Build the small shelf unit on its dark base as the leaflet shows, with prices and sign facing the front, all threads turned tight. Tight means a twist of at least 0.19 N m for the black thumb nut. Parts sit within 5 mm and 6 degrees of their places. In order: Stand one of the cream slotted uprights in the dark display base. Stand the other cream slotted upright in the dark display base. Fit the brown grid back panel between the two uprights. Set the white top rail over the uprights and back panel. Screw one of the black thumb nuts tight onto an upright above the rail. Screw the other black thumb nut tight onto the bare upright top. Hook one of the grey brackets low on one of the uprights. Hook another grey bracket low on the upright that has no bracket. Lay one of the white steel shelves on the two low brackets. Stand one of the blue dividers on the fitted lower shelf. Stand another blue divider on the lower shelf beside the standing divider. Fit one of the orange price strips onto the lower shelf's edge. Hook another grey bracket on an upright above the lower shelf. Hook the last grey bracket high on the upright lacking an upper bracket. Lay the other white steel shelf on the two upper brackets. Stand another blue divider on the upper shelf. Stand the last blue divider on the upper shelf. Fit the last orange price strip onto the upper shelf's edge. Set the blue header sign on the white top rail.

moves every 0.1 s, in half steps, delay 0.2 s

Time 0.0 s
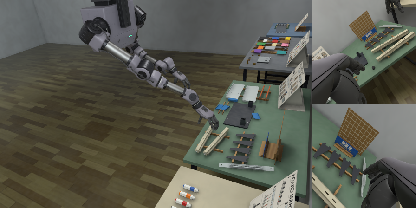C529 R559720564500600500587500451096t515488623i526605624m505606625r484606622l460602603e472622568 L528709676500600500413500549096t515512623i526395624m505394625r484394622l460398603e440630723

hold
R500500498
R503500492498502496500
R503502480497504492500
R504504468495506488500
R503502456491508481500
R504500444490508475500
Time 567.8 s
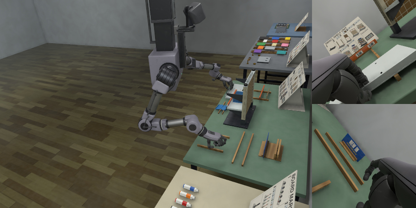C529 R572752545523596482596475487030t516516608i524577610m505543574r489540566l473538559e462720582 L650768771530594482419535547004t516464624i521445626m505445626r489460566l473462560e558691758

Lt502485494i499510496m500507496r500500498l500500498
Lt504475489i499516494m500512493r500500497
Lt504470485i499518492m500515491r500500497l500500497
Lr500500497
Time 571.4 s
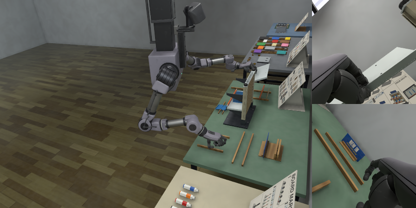C529 R572752545523596482596475487030t516516608i524577610m505543574r489540566l473538559e462720582 L693716736567565464442576530000t515461623i521448626m505449625r488457556l472460551e569691752

L508492497
hold
L500500500t505472486i498519491m500514492
hold
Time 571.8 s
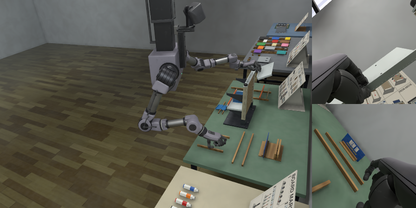C529 R572752545523596482596475487030t516516608i524577610m505543574r489540566l473538559e462720582 L699712732567563461443577528000t515461623i521448626m505449625r488457556l472460551e575691747

hold
hold
hold
L502498500
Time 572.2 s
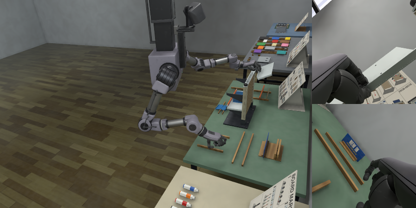C529 R572752545523596482596475487030t516516608i524577610m505543574r489540566l473538559e462720582 L699712732567563461443577528000t515461623i521449626m505449625r488457556l472460551e575691747

hold
hold
hold
B499498502
B491492510
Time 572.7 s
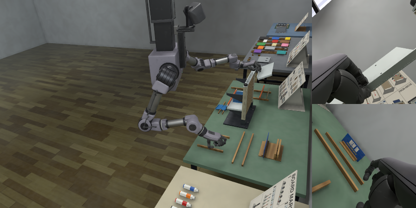C529 R572752545523596482596475487030t516516608i524577610m505543574r489540566l473538559e462720582 L699712732567563461443577528000t515461623i521449626m505449625r488457556l472460551e575691747

B480483524
B469473537
B461466547
B456461552
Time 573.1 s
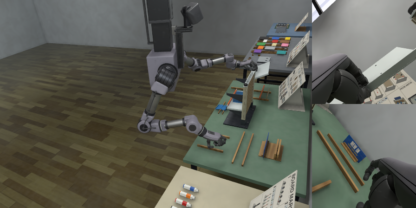C529 R571752545524596483596475492030t516516608i524577610m505543574r489540566l473538559e459720578 L689712738569563464442577526000t515461623i521449626m505449625r488457556l472460551e567691747

R498500498 B456461552
B459464549
B467471540
B477480528
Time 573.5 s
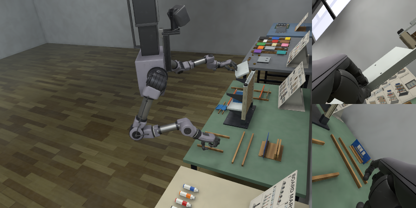C529 R562752544526596487597475506030t516516608i524577610m505543574r489540566l473538559e448720561 L650712752573563475439577516000t515461623i521449626m505449625r488457556l472460551e530691744

B488490515
hold
hold
hold
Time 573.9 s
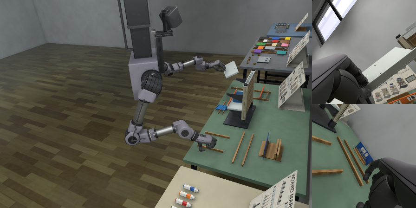C529 R558752543527596489596475513030t516516608i524577610m505543574r489540566l473538559e443720549 L631713757575563480438577512000t515461623i521449626m505449625r488457556l472460551e508691739

hold
hold
hold
hold
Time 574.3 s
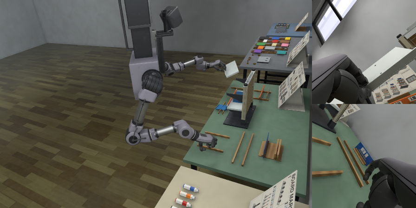C529 R559752543527596489596475513030t516516608i524577610m505543574r489540566l473538559e443720550 L632712757575563480438577512000t515461623i521449626m505449625r488457556l472460551e509691739

L501494484500502498500
L501488464498504496500
L498486442498508496500
L497484428500512496500
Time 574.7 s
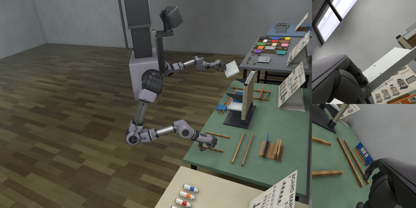C529 R559752544527596489596475513030t516516608i524577610m505543574r489540566l473538559e443720550 L632712755575563479438578513000t515461623i521448626m505449625r488457556l472460551e508692739

L496486414502514498500
L495488403502516502500
L491490399504520506500
L491490397507522511500
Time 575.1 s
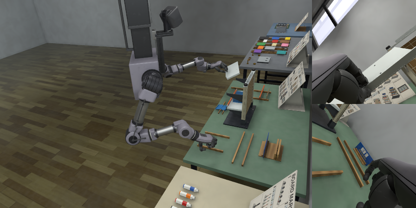C529 R559752543527596489596475513030t516516608i524577610m505543574r489540566l473538559e443720550 L631709739574562474441578518000t515461623i521449626m505449625r488457556l472460551e504695738

L491486403509520513500i498520491m500512493
L491480403509518517500
L489474399509516521500
L491470399511512521500
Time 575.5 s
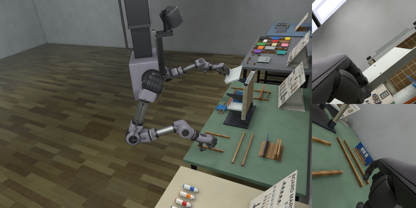C529 R559752543527596489596475513030t516516608i524577610m505543574r489540566l473538559e443720550 L629707717564570467438572531000t515461623i521448626m505449625r488457556l472460551e504702732

L491470403511508521500
L491472403512504523500
L490478407513500521500
L494484415513498519500
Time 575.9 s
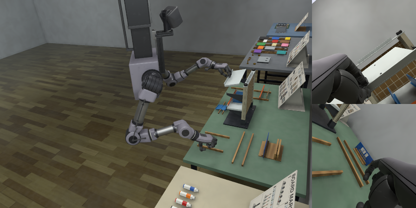C529 R559752543527596489596475513030t516516608i524577610m505543574r489540566l473538559e443720550 L626702696549581468430558541000t515461623i521449626m505449625r488457556l472460551e511709720

L494492435511500515500
L495498452507500511500
L498500474
hold
